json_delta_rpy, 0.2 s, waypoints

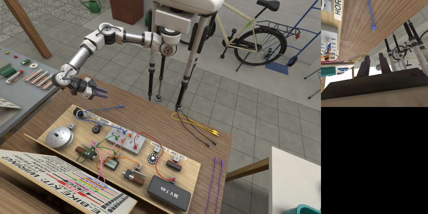R 662 -198 980, -49 53 -69, -73 -68 0, 27. Base. Camera 1041 255 1658, -54 -16 -83, -41 91 9

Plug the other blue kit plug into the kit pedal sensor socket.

{"arm": {"position": {"x": -5.0, "y": -13.2, "z": -90.0}, "rotation": {"roll": 5.6, "pitch": 5.8, "yaw": -1.3}}, "base": {"forward": -0.6, "left": -0.4, "turn_left": 0.0}}
